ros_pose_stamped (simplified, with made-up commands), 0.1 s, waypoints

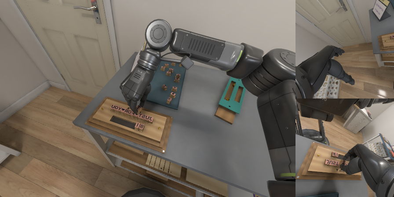R 438 -49 84, 0 0 -100, -66 75 0, 6, tips 15 32 124, 16 62 125, 7 45 63, -10 43 56, -22 42 51. L 385 334 276, 0 0 -100, -100 0 0, 96, tips 15 12 123, 21 -106 124, 4 -106 125, -13 -107 122, -28 -104 102. Base. Head -12 35. Camera 199 -17 405, 64 -17 -75, -20 -98 5
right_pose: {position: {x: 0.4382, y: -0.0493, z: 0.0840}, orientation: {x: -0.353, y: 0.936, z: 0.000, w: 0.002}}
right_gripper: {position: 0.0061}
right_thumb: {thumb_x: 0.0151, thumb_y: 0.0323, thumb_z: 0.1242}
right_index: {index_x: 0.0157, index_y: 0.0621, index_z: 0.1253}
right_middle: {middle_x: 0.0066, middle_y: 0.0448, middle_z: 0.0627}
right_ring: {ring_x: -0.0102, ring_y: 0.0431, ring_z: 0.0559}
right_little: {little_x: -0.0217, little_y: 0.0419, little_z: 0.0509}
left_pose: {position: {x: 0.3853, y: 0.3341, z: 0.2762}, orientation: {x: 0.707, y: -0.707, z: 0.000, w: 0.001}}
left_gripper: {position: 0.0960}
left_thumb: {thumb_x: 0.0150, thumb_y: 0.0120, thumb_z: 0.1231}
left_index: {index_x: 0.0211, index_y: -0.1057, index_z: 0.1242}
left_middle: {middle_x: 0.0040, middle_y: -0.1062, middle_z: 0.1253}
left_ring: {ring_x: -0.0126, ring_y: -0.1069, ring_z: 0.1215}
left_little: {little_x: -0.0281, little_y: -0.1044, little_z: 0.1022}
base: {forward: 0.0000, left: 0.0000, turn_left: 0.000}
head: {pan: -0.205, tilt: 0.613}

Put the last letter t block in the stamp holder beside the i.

right_pose: {position: {x: 0.4072, y: -0.0255, z: 0.0724}, orientation: {x: -0.485, y: 0.875, z: 0.000, w: 0.002}}
right_gripper: {position: 0.0000}
right_thumb: {thumb_x: 0.0181, thumb_y: 0.0463, thumb_z: 0.1202}
right_index: {index_x: 0.0173, index_y: 0.0493, index_z: 0.1214}
right_middle: {middle_x: 0.0066, middle_y: 0.0448, middle_z: 0.0626}
right_ring: {ring_x: -0.0104, ring_y: 0.0434, ring_z: 0.0557}
right_little: {little_x: -0.0209, little_y: 0.0409, little_z: 0.0518}
left_pose: {position: {x: 0.3851, y: 0.3340, z: 0.2761}, orientation: {x: 0.707, y: -0.707, z: 0.000, w: 0.001}}
base: {forward: 0.0005, left: 0.0002, turn_left: 0.000}
head: {pan: -0.202, tilt: 0.611}
